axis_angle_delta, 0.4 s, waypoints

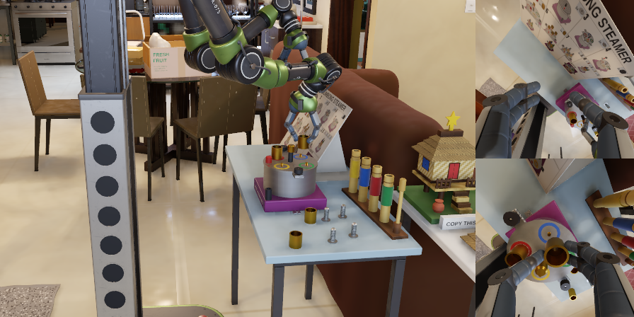R 478 101 963, 5 -2 -100, 91 -41 5, 27, tips 0 -22 145, 12 23 147, -12 22 146. L 490 360 1122, 0 1 -100, 70 -72 -1, 45, tips 0 32 146, 12 -30 147, -12 -31 147. Base. Camera 103 -1559 1501, 9 94 -34, 100 -9 1

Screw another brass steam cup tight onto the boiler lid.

right position: -0.3 1.7 -2.3; rotation: -0.02 0.00 1.00 12.4; gripper: 1.2; thumb: 0.0 1.5 -0.5; index: 0.0 -1.3 -0.4; middle: 0.0 -1.1 -0.4
left position: 0.0 0.0 0.0; gripper: 4.5; thumb: 0.0 0.0 0.0; index: 0.0 0.0 0.0; middle: 0.0 -0.1 0.0
base: 0.0 0.0 0.0
